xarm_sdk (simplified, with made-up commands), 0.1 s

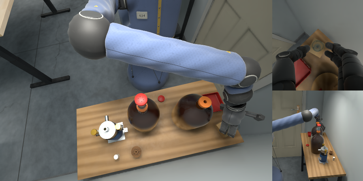R 816 327 105, 31 36 -88, 76 -65 0, 48, tips 0 -36 177, 15 34 178, -15 35 178. Base. Camera 873 -78 753, -39 -6 -92, 5 99 -9
arm.set_servo_cartesian([816.4, 326.7, 105.4, 179.9, -28.0, 49.6])
arm.set_gripper_position(267)
arm.move_thumb(0.0, -36.0, 176.7)
arm.move_index(15.2, 33.7, 178.4)
arm.move_middle(-15.2, 34.9, 178.3)
base.move(0.0, 0.0, 0.0)

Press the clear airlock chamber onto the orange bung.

arm.set_servo_cartesian([820.8, 331.5, 93.2, 179.8, -28.3, 49.5])
arm.set_gripper_position(239)
arm.move_thumb(0.0, -31.0, 175.7)
arm.move_index(15.2, 29.7, 177.4)
arm.move_middle(-15.2, 30.9, 177.3)
base.move(-0.1, 0.0, 0.0)
